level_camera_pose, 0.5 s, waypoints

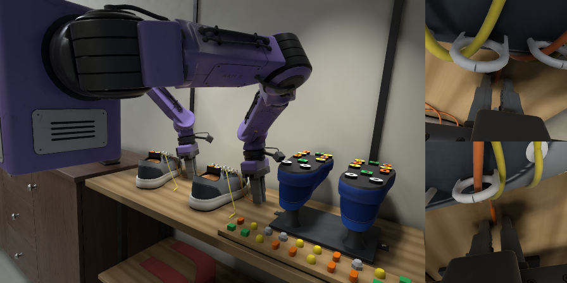R 161 308 771, 16 98 -13, 59 1 81, 16. L -62 307 973, 20 98 -6, 28 0 96, 15. Base. Camera 1124, 1 17 98, 100 -5 0
R540577443516598487559501581016 L485577493520598494528500596015 B500500500

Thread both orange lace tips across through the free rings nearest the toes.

R537577445509599493559500581016 L481577494511599497528500596015
